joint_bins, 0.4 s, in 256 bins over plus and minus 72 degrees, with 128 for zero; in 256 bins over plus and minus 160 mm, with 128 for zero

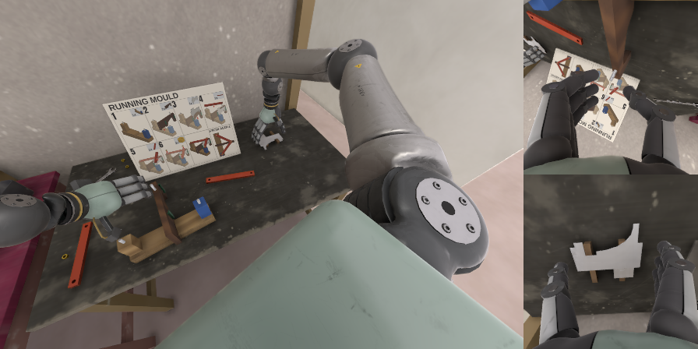R joints 105 48 -125 62 -73 20 28, 601 -494 51, 0 1 -100, 25 97 1, 126, tips 0 -76 145, 23 74 147, 0 74 146, -23 75 147. L joints 108 49 -108 127 -42 -14 61, 542 63 165, 46 -49 -74, 32 87 -37, 36, tips 0 28 145, 23 -26 146, 0 -26 147, -23 -26 147. Torso joints 687. Base. Camera 114 -48 587, 48 -39 -79, -63 -78 0

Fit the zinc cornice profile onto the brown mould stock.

128 128 128 127 128 128 128 255 128 128 128 128 128 128 128 128 128 128 128 128 128 129 128 128 128 129 127 73 128 128 128 128 128 128 128 128 128 128 128 128 128 128 128 128
